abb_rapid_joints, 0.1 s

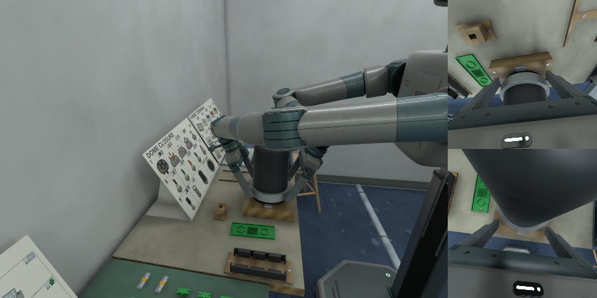R joints 76 12 -101 129 -132 100 117, 465 10 84, 42 0 -91, 0 -100 0, 128. L joints 85 6 -105 61 -67 90 -128, 604 6 83, -43 1 -90, -1 -100 -1, 128. Torso joints 739. Base. Camera 522 797 601, 21 -89 -41, -98 -21 -4
T_ROB_R: MoveAbsJ [76.1,12.4,-101.4,128.6,-132.0,99.6,116.7], vmax, fine, tool0;
T_ROB_R: g_MoveTo 127.9;
T_ROB_L: MoveAbsJ [85.3,5.8,-105.0,61.0,-66.6,89.7,-128.3], vmax, fine, tool0;
T_ROB_L: g_MoveTo 128.0;
Set_torso [738.6];
Set_base [0.0,0.0,0.0];

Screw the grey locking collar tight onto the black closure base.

T_ROB_R: MoveAbsJ [77.6,15.9,-103.1,131.5,-134.1,94.7,109.3], vmax, fine, tool0;
T_ROB_L: MoveAbsJ [85.5,9.8,-104.2,65.0,-65.4,86.5,-120.7], vmax, fine, tool0;
